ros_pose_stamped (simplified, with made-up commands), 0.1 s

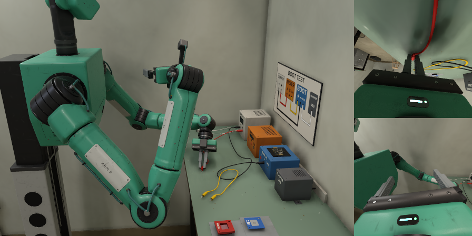R 384 -89 1319, -31 95 -7, 95 31 -1, 110. L 553 114 836, -18 -62 -76, 95 -30 2, 10. Base. Camera 363 -1129 1530, 6 94 -34, 100 -7 -2
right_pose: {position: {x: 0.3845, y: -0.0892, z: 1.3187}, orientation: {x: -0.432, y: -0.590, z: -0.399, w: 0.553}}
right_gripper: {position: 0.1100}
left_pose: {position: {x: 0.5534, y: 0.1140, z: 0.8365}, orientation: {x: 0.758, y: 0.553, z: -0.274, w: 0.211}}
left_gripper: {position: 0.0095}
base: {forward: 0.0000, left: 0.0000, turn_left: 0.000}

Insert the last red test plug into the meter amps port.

right_pose: {position: {x: 0.3847, y: -0.0894, z: 1.3187}, orientation: {x: -0.432, y: -0.590, z: -0.400, w: 0.552}}
left_pose: {position: {x: 0.5575, y: 0.1162, z: 0.8596}, orientation: {x: 0.737, y: 0.582, z: -0.264, w: 0.221}}
left_gripper: {position: 0.0005}
